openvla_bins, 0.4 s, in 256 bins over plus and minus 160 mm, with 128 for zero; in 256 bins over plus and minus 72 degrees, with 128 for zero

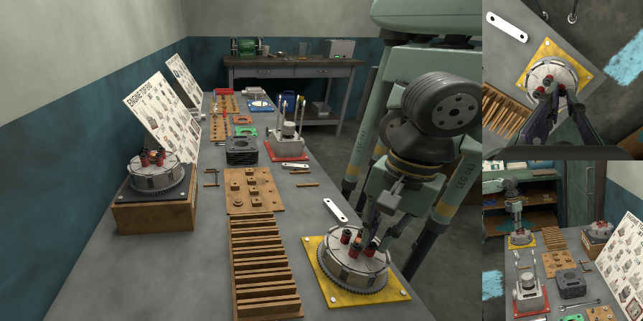R 243 140 413, -2 86 51, 69 38 -61, 13. Base. Camera 431, 1 -86 -51

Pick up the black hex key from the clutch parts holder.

111 106 138 128 120 124 28 128 128 128
